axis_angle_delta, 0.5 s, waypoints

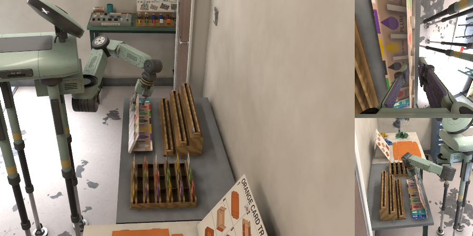R 474 31 133, -34 6 -94, -93 16 34, 21. Base. Camera 222 -1566 1108, 24 81 -54, 97 -26 4

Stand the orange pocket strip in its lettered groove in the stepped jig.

position: 1.2 -0.2 -0.6; gripper: 0.0
